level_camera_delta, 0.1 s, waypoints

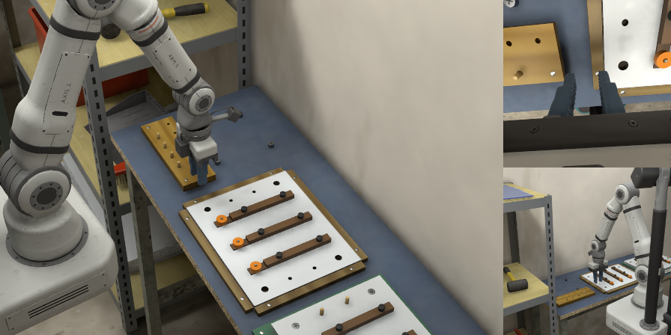R -116 1268 1374, 0 100 0, 48 -1 -88, 26. Base. Camera 1344, 0 67 74, 100 0 0

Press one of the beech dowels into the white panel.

R459503571501500501500 B500500500
